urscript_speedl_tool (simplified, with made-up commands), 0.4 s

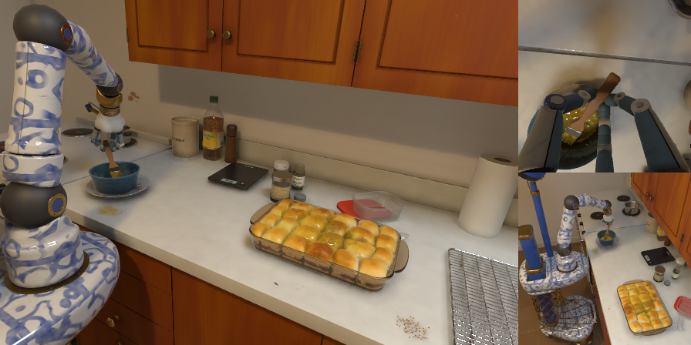R -494 362 1069, -23 91 34, 80 -2 60, 11, tips 0 -22 147, 5 5 145, -9 5 144. Camera 486, 3 37 93, 100 -7 0

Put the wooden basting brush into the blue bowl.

speedl(in_tool([-0.020, 0.000, 0.042, 0.01, 0.00, -0.02]), a=5)
rq_move(255)
set_thumb([0.000, 0.000, 0.000])
set_index([0.000, 0.000, 0.000])
set_middle([0.000, 0.000, 0.000])
